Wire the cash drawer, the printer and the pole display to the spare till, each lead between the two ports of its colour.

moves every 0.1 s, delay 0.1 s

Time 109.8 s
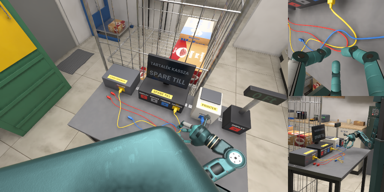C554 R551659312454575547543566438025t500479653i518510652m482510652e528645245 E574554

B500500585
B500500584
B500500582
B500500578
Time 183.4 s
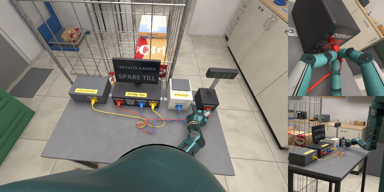C554 R597668343577530556563477426006t500494650i512507652m488507653e514646255 E517554

R502501508501499500500t500501499
R502505508505499500500t500502499i491495496m510494495
R503504507505499500500t500503499i490494495m512493494
R503502507503499499500t500503499i489494494m514492493
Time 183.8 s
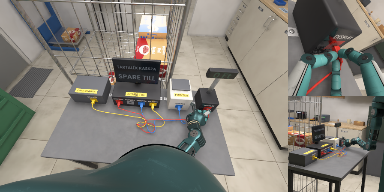C554 R597668344577530557563478426006t500495650i511506652m486508653e514646255 E517554

R502497508497499500500t500504498i488493493m515492492
R503493508493499501500i487492493m516491492
R503492508493499500500t500505497i486492492m517490491
R503496508t500506497i485491491m518490490
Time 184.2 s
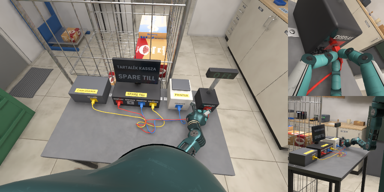C554 R597668345576532556564476427005t500495650i511506652m487508653e515646256 E517554

R502501506503500499500t500507496i484491490m519489489
R503505505509500499500t500507496i483490490
R503506505508499499500t500508496i482490489m521488488
R503504506t500508495i481489488m522487487
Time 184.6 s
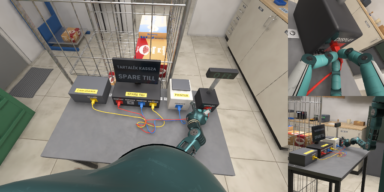C554 R597668345577530557563478426005t500496649i511506652m487508653e515646256 E517554

R503500507498499500500t500509495i480488487m523487486
R503496507494500501500t500510494i479488486m523486485
Ri478487485m524486484
R503498506500500500500t500511493i477487484m525485483
